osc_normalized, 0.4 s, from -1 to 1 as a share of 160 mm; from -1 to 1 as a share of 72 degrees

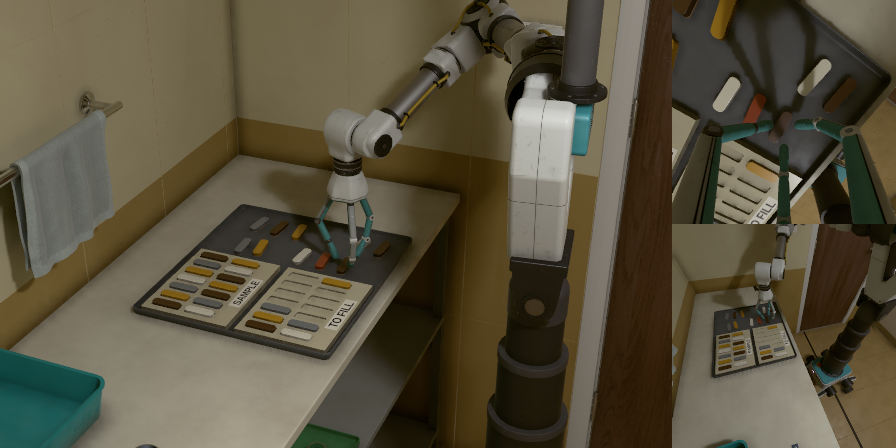R 425 -338 32, 0 0 -100, -100 8 0, 38, tips 0 -25 199, 22 13 199, -22 13 199. Base. Camera -88 1541 1188, 24 -84 -48, -96 -27 -1

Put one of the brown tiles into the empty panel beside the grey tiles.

[0.001, -0.001, -0.084, -0.006, 0.000, 0.001, 0.66, 0.000, 0.023, -0.003, -0.027, -0.013, -0.006, 0.028, -0.021, -0.006, 0.000, 0.000, 0.000]
